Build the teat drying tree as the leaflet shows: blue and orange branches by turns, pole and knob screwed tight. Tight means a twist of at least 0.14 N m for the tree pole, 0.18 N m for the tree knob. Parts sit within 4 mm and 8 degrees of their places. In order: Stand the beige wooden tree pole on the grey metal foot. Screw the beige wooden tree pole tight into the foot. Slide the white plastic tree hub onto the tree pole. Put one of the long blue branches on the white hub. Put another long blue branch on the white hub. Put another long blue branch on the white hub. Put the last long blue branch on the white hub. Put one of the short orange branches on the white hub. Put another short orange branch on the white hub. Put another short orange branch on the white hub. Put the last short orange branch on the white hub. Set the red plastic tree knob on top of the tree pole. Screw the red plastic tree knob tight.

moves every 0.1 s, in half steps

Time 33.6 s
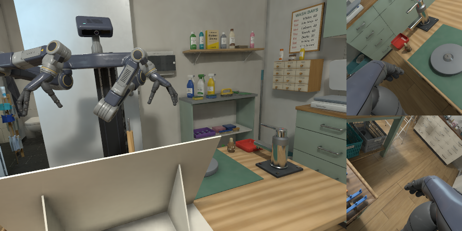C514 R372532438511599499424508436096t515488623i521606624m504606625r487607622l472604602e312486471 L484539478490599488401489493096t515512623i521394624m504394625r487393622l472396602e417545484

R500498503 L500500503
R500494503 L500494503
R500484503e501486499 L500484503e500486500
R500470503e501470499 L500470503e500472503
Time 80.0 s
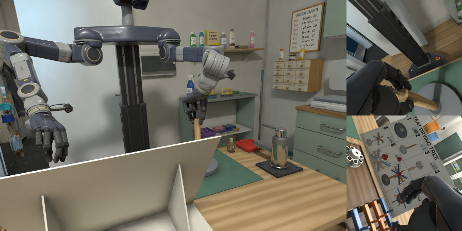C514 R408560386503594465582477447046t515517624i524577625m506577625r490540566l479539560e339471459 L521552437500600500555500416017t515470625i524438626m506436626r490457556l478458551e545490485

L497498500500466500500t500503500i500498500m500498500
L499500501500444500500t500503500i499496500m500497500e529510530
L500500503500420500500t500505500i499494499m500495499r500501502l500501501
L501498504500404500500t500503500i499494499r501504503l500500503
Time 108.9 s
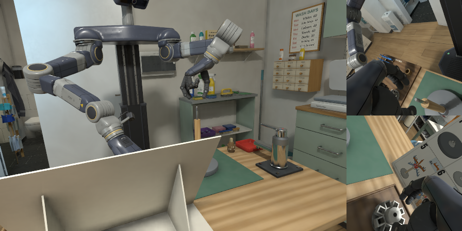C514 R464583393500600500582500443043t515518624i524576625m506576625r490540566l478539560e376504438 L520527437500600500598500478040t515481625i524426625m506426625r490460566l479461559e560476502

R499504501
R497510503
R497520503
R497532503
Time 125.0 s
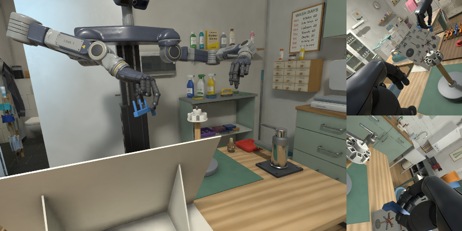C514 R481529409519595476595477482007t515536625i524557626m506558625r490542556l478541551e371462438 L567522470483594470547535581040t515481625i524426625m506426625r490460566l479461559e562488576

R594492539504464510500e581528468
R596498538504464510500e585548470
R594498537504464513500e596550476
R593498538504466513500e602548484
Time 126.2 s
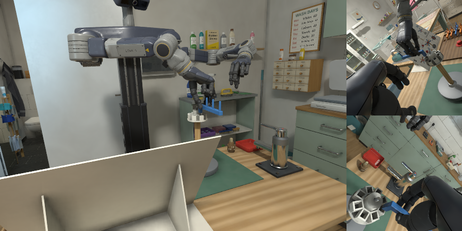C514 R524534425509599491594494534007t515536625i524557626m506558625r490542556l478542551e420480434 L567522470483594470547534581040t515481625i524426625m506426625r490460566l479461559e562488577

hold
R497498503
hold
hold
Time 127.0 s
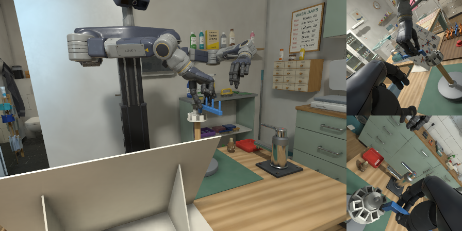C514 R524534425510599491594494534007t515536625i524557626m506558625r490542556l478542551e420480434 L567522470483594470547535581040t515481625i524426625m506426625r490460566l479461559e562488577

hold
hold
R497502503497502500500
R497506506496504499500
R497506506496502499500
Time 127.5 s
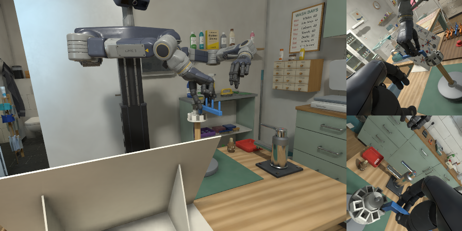C514 R524535426510599489594494533007t515536625i524557626m506558625r490542556l478541551e419480434 L567522470483594470547535581040t515481625i524426625m506426625r490460566l479461559e562488577

R496504501
R496504501
R497506500
R499506501
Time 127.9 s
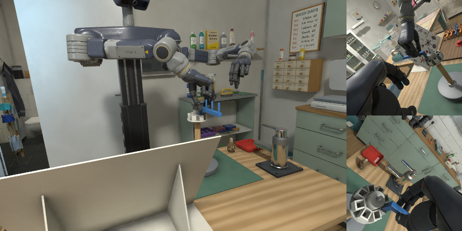C514 R524536425510599488594495533007t515536625i524557626m506558625r490542556l478542551e419480434 L567522470483594470547535581040t515481625i524426625m506426625r490460566l479461559e562488576

R497506503
hold
hold
hold
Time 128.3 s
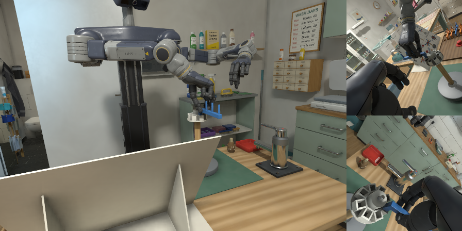C514 R524538426510599488594495533007t515536625i524557626m506558626r490542556l478542551e419481434 L567522470483594470547535581040t515481625i524426625m506426625r490460566l479461559e562488577

R496504501
R496510501
R497514500
R499512501
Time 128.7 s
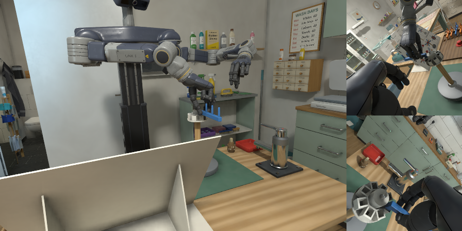C514 R524540425510599488594495533007t515536625i524557626m506558626r490542556l478542551e419482434 L567522470483594470547535581040t515481625i524426625m506426625r490460566l479461559e562488577

R497506503
hold
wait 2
Rt501511497i499494498m500495498
Rt499500500i500499500m500499500
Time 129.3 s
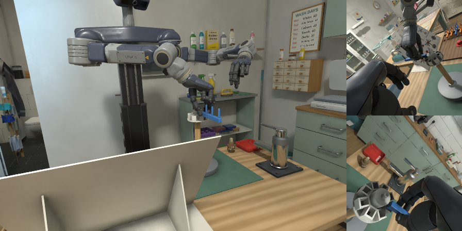C514 R524541426510599488594495533007t515536625i524557626m506558626r490542556l478542551e419483434 L567522470483594470547535581040t515481625i524426625m506426625r490460566l479461559e562488577

Rt500499500i500502500m500501500
Rt500498500i500503500m500503500
Rt500497500i500504500m500504500
Ri500504500m500504500
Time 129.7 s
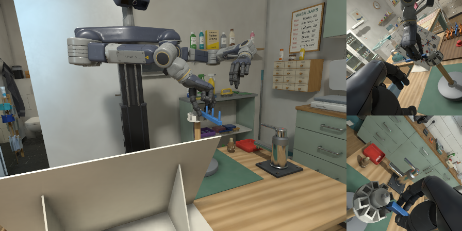C514 R524541425510599488594495533013t514533625i524560626m506561626r490542556l478542551e419483434 L567522470483594470547535581040t515481625i524426625m506426625r490460566l479461559e562488577

Rm500502500r500499502l500499501
Rt501499499r500499504l500499504
Rt501500499l500499503
Ri499499500r500499506l501499505
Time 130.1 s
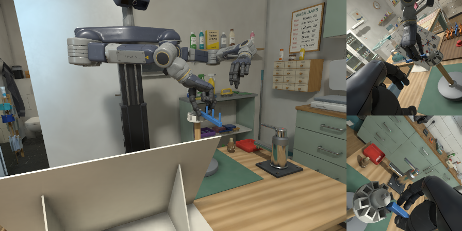C514 R524541426510599488594495533017t515531624i524563626m506563626r490541559l478540554e419483434 L567522470483594470547535581040t515481625i524426625m506426625r490460566l479461559e562488577

R497494503l501500503
R497484503r500499505l500500503
R496464501500506497500r500500502l500500502
R496444501499514493500r500500502e487458496
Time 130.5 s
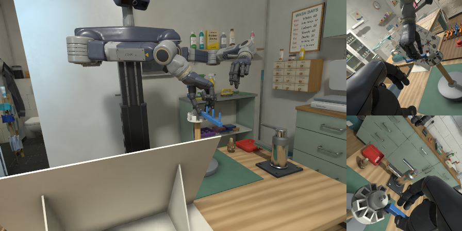C514 R524537426510599488595494531016t515531624i523562626m506563626r490540565l478540558e418481434 L567522470483594470547535581040t515481625i524426625m506426625r490460566l479461559e562488577

R482436498497522491500
R456448495499530490500l501500501
R431468489500534489500
R410486485499534487500e408442500
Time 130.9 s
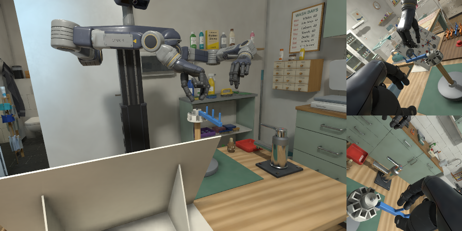C514 R516526424515598484599487511016t515531624i523562626m506563626r490540566l479540559e406469432 L567522470483594470547535581040t515481625i524426625m506426625r490460566l479461559e562488577

R398500485499532487500l500499501e407436510
R397504486500532489500e416434520
R398504487502534487500e418458522
R398506487502534487500e404506516
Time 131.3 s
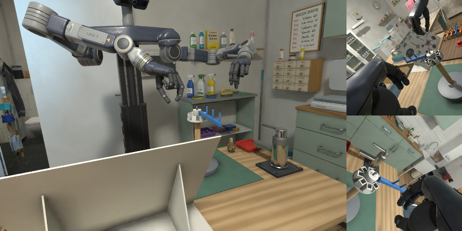C514 R494527420519596479597478486016t515531624i523562626m506563626r490540566l478539560e386456436 L567522470483594470547535581040t515481625i524426625m506426625r490460566l479461559e562488576

R400508486502534490500e395544513
R398512482502534490500e397560520
R403522478502534493500e412562524
R408534475503534497500
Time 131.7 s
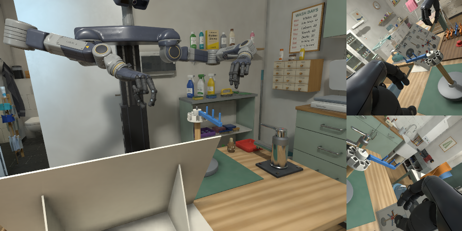C514 R473530416521595475588471462016t515531624i523562626m506563626r490540566l478539560e363467440 L567522470483594470547535581040t515481625i524426625m506426625r490460566l479461559e562488576

R416546471506532503500
R420556469507530507500
R424562468507530507500e467540521
R427564468508530506500e473538521 Le500504500
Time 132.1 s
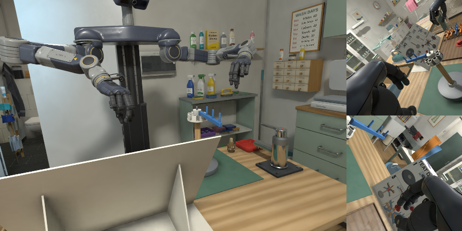C514 R455542409512596476577476441016t515531624i523562626m506563626r490540566l478539560e352479446 L567522470483594470547535581040t515481625i524426625m506426625r490460566l479461559e562488576

R425562467508530506500e477536520
R424560468507530507500
R424562468508530509500
R425562469510530507500
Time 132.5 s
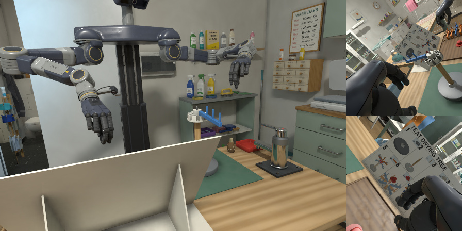C514 R438555402502598481563484424016t515531624i523562626m506563626r490540566l478539560e347487451 L567522470483594470547535581040t515481625i524426625m506426625r490460566l479461559e562488576

R427562468508530506500e487530515
R424562468507528507500e493528513
R427562468507528507500e494528511
R430562471506526506500e500528508
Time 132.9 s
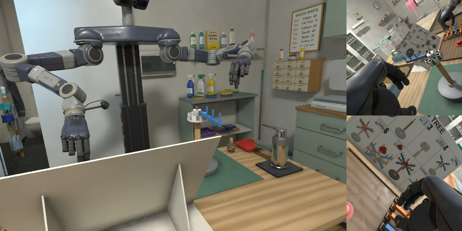C514 R422569395494599487545491411016t515531624i523562626m506563626r490540566l478539560e345493454 L567522470483594470547535581040t515481625i524426625m506426625r490460566l479461559e562488576

R439564475504520504500
R454564481503512503500
R469554488501506501500
R480540494
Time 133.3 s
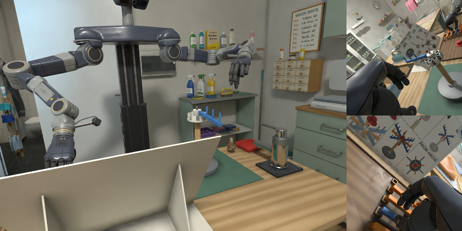C514 R411583390491599491535495407016t515531624i523562626m506563626r490540566l478539560e345500456 L567522470483594470547535581040t515481625i524426625m506426625r490460566l479461559e562488576

R490522498
hold
R499500501
hold
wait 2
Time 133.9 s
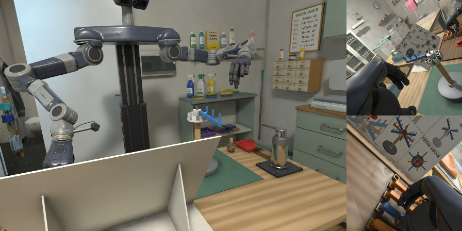C514 R410586390490599491535495407016t515531624i523562626m506563626r490540566l478539560e345502457 L567522470483594470547535581040t515481625i524426625m506426625r490460566l479461559e562488576

hold
R501498501
R504498501
hold
hold
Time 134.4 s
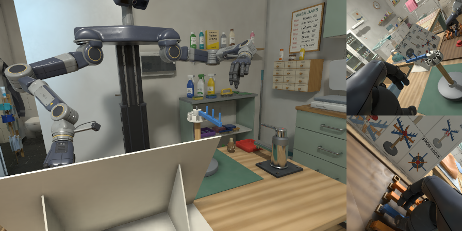C514 R411586390490599491535495407016t515531624i523562626m506563626r490540566l478539560e345503457 L567522470483594470547535581040t515481625i524426625m506426625r490460566l479461559e562488576

hold
R497508503
R496516501
R497520500e507508496
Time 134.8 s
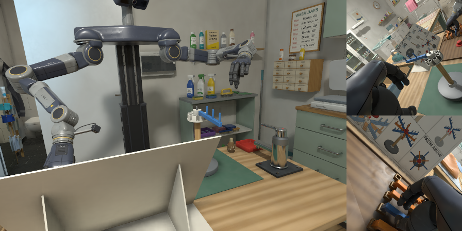C514 R411589390490599491535495407016t515531624i523562626m506563626r490540566l478539560e346504457 L567522470483594470547535581040t515481625i524426625m506426625r490460566l479461559e562488576

R499518501
R499516501
R499512501
R500506503
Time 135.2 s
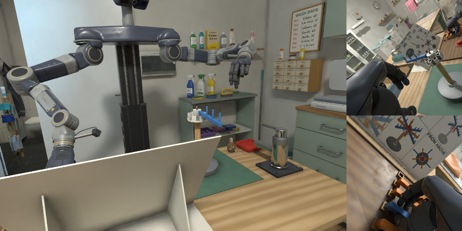C514 R411592389490599491535495407016t515531624i523562626m506562625r490540566l478539560e347506457 L567522470483594470547535581040t515481625i524426625m506426625r490460566l479461559e562488576

Rm501500500
hold
R499502501
Rm500501500
Rt500503500i500495500m500496500
